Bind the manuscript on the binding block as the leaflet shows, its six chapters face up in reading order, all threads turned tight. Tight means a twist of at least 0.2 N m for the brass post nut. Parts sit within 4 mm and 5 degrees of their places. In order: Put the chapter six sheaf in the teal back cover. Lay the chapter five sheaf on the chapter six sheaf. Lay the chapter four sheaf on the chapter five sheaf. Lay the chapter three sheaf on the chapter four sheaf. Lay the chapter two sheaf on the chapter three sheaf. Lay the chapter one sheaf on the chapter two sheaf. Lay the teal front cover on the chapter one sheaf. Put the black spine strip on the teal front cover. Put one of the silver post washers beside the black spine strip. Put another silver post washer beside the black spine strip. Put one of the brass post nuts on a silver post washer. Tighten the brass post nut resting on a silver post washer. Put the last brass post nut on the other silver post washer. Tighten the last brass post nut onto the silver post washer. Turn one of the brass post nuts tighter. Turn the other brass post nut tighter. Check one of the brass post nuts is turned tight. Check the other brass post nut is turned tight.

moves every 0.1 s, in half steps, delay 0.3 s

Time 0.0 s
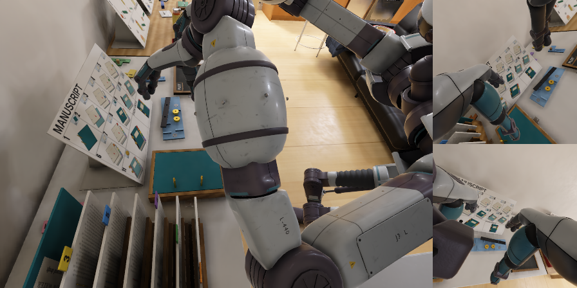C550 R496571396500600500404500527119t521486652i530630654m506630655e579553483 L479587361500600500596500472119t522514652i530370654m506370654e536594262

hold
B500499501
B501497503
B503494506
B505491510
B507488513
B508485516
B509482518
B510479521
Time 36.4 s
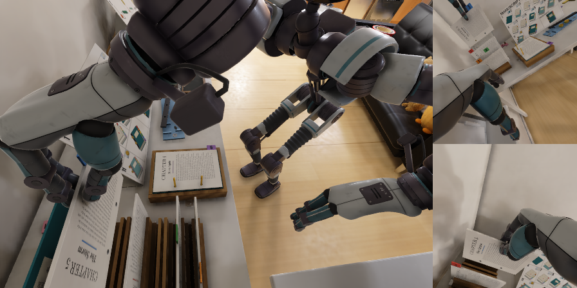C550 R464558284486597478401485496000t522546653i531565655m506567654e491537412 L574615295500600500599500512119t522514652i530370654m506370654e710553322

R520518573483520472500e442512571
R520520573482520474500
R520520575482520474500
R520520575483520472500
R522518573483520472500
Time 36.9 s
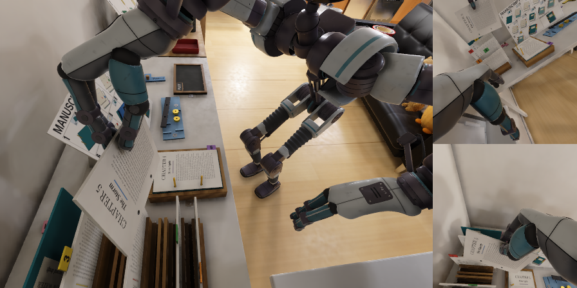C550 R469559302501593464401506513000t522546653i531565655m506567654e478535429 L574615295500600500599500512119t522514652i530370654m506370654e710553322

R522520573483520472500e459522573
R522520575482518474500e465504586
R522520575482518474500e466514583
R523520577483520472500
R522524573483520472500t504522491m500495498
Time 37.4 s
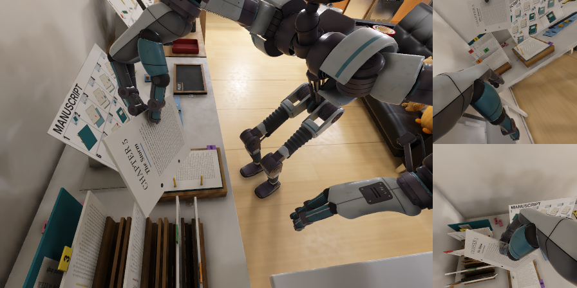C550 R476564323514582445411535529000t521546653i531565655m506567654e463542453 L574615295500600500599500512119t522514652i530370654m506370654e710553322

R518532561482518474500
R515542552482518474500
R511552538481520472500
R509560529481520472500
R509566524482518474500e482584543
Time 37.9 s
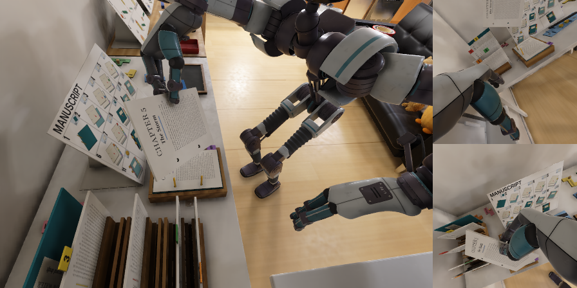C550 R482569339519568430425557535000t522546653i531565655m506567654e456550470 L574615295500600500599500512119t522514652i530370654m506370654e710553322

R509566522482518474500
R507566523482520474500
R507564523480520475500
R509564524480518475500
R509566524480518475500
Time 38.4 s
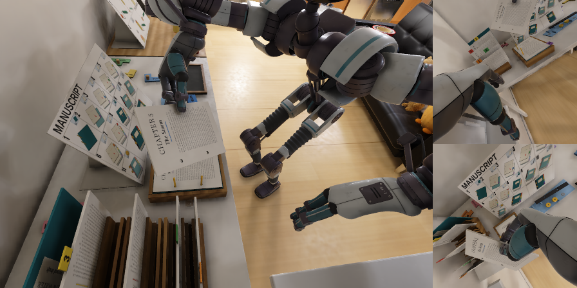C550 R484584347519550416448578535000t522546653i531565655m506567654e451570482 L574615295500600500599500512119t522514652i530370654m506370654e710553322

R509564522481520477500
R511564522482518476500
R510560520483516478500e509564552
R508558519484516480500t505523492e512558547
R506558513487512485500
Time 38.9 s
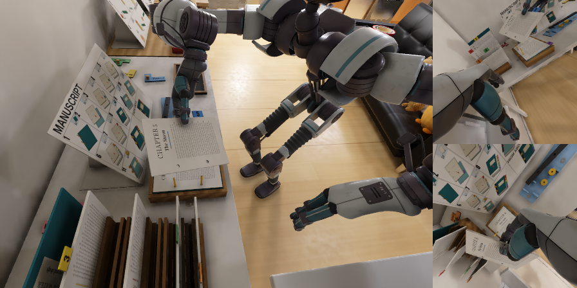C550 R486602353510528405477594525000t522546653i531565655m506567654e451594498 L574615295500600500599500512119t522514652i530370654m506370654e710553322

R505558509493506490500
R502550506496504495500
R501538502
R501522502
hold
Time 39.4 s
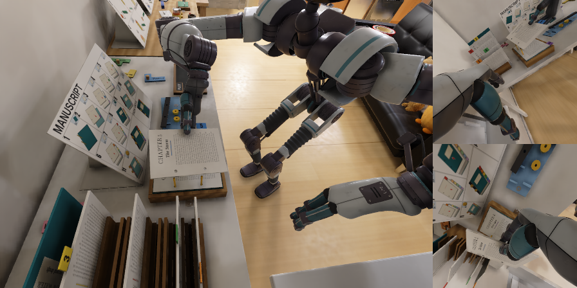C550 R488616356503517402493598517000t522546653i531565655m506567654e453606506 L574615295500600500599500512119t522514652i530370654m506370654e710553322

hold
hold
R502500499501504496500
R504502499502506491500
R504502501503508491500
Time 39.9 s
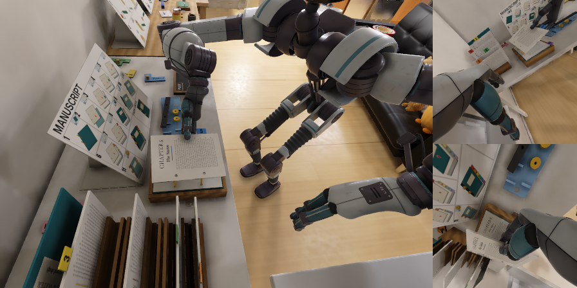C550 R488621357502517401493598516000t522546653i531565655m506567654e454610507 L574615295500600500599500512119t522514652i530370654m506370654e710553322

R502502501503508491500t505523491m500496498
R504502501502508491500
R502502501502506493500e498496494
R502500499
hold
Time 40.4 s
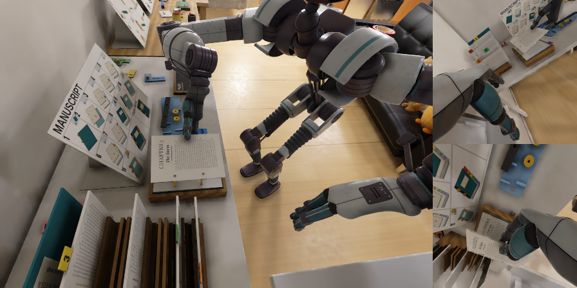C550 R488621357498519402501598519000t522546653i531565655m506567654e454610505 L574615295500600500599500512119t522514652i530370654m506370654e710553322

hold
hold
R500504500
R500510500498502499500
R499512502
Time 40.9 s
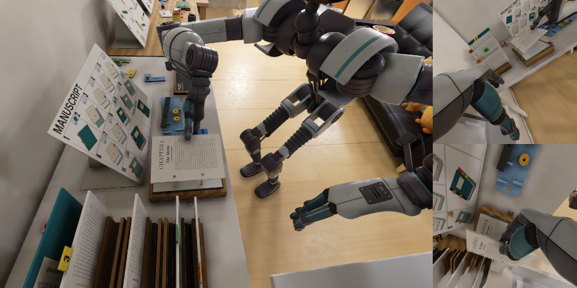C550 R489622357496520402504598520000t522546653i531565655m506567654e454610504 L574615295500600500599500512119t522514652i530370654m506370654e710553322

R499512502
R500512500
R500512500
R500510500502500501500
R499508498507500502500
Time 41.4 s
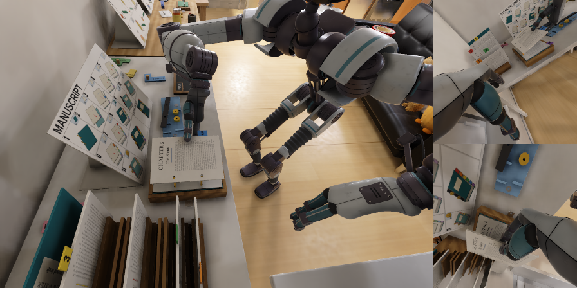C550 R488624357495519402505598519000t522546653i531565655m506567654e455612505 L574615295500600500599500512119t522514652i530370654m506370654e710553322

R501508496509500502500
R501510498509500502500
R501510498508500500500
R499508498508500500500m500496499
R499504498
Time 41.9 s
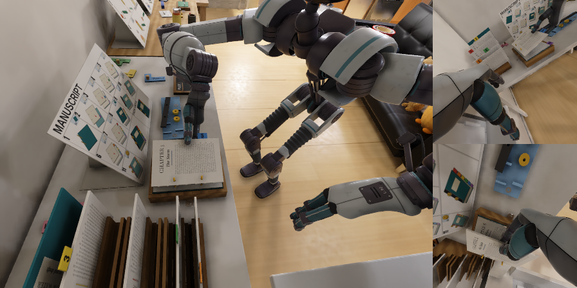C550 R488627357495523403504597523000t522546653i531565655m506567654e454611503 L574615295500600500599500512119t522514652i530370654m506370654e710553322

hold
hold
R500502500496500501500t504518494i499490496m500497499
Rt501506499i499497499m500499500
R501500502508500500500t500499500i500501500m500501500
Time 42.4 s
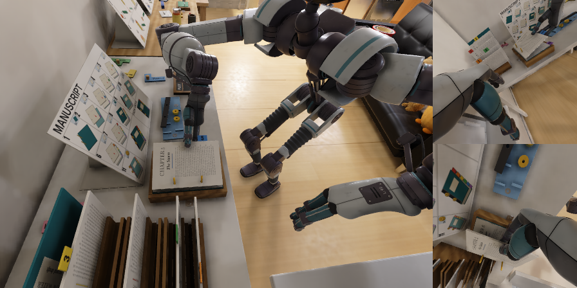C550 R488629356495529404504596528000t522546653i531565655m506568654e454610501 L574615295500600500599500512119t522514652i530370654m506370654e710553322

R501498502523502501500e489462462
R501500502530502504500i500501500
R499502504533500505500t500500499m500501500
R500504506532500503500t500497500i500502500m500503500
R498502507530500504500t500493500i500508499m500507500
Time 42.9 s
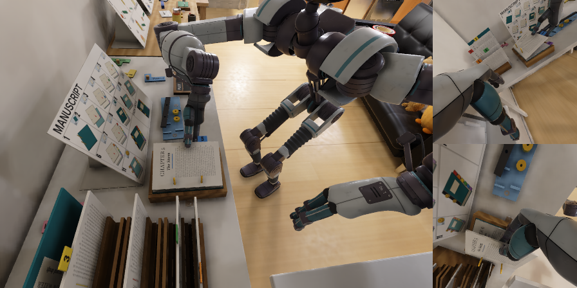C550 R488630357494537407503593537004t522544654i531567655m505569655e453608498 L574615295500600500599500512119t522514652i530370654m506370654e710553322

R499502511526500503500t500495500i500511499m500506500
R498502515523500501500t500498500i499510498
R497500520520502503500t500501500i499505499
R497496520518500503500i499499500
R498494521515500502500i500497501
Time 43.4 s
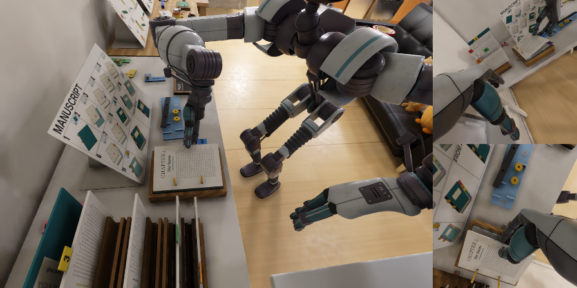C550 R488632360493560420500580560017t522539653i531576654m505576655e451598485 L574615295500600500599500512119t522514652i530370654m506370654e710553322

R498492521515500502500t500501500
R497488520511500501500e498474499
R498484513506500500500
R498490509
hold
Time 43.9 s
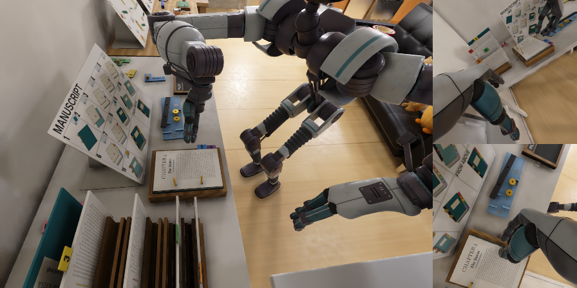C550 R487631366491571430498570571016t522540653i530576654m505576655e451593482 L574615295500600500599500512119t522514652i530370654m506370654e710553322

hold
hold
R501492489506494505500
R501482481509488510500
R500474473510484512500
R501468468513480515500e504442451
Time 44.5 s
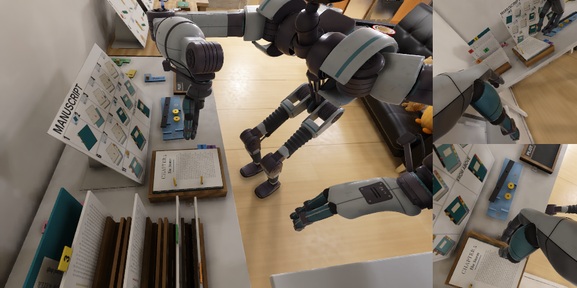C550 R487629368491572431498569572016t522540653i530576654m505576655e450590483 L574615295500600500599500512119t522514652i530370654m506370654e710553322

R502464464513476517500e509410447
R503460460516474518500e515398444
R503458460516474520500e521388446
R503460460516474520500e528384448 Le500500500
R500456458516472520500e534390452
